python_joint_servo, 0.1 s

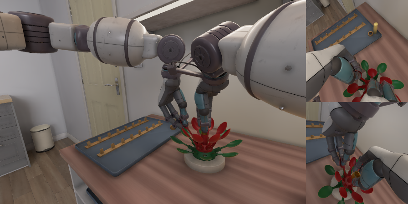R joints 100 28 -70 101 50 -75 43, 784 51 134, 1 0 -100, 90 43 1, 18, tips 21 38 153, 34 76 154, 9 75 154. L joints 130 38 -107 97 88 -84 149, 775 128 126, 7 -47 -88, -5 -88 47, 0, tips 22 -51 152, 33 -66 154, 8 -63 154. Torso joints 413. Base. Camera 348 -147 323, 70 68 -23, 68 -73 -7
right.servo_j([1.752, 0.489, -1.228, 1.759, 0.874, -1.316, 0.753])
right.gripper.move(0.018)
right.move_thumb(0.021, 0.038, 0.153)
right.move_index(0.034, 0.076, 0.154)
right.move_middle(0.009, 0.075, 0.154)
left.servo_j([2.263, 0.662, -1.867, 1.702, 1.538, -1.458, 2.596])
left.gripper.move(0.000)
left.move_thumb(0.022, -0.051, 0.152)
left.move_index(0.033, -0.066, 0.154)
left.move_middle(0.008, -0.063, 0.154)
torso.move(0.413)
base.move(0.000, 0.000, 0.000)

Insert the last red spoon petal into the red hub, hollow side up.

right.servo_j([1.749, 0.486, -1.231, 1.753, 0.876, -1.314, 0.751])
right.gripper.move(0.003)
right.move_thumb(0.023, 0.050, 0.150)
right.move_index(0.032, 0.068, 0.152)
right.move_middle(0.009, 0.073, 0.153)
left.servo_j([2.256, 0.650, -1.866, 1.699, 1.536, -1.454, 2.605])
left.move_thumb(0.022, -0.072, 0.144)
left.move_index(0.031, -0.056, 0.150)
left.move_middle(0.007, -0.052, 0.148)
